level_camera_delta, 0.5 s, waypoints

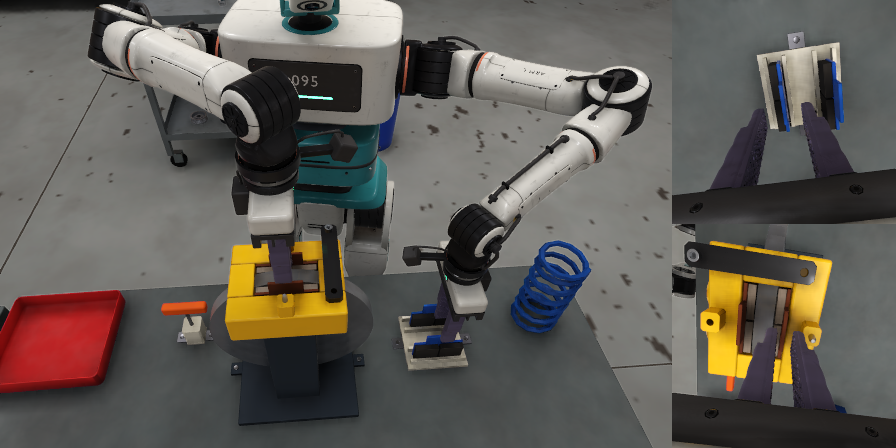R -75 505 392, 0 100 0, 8 0 -100, 16. L 201 741 443, 0 100 0, -7 0 100, 38. Base. Camera 1641, 0 73 69, 100 0 0

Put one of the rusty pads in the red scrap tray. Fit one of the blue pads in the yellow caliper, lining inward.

R500517501500500500500 L499526500500500500484 B500500500
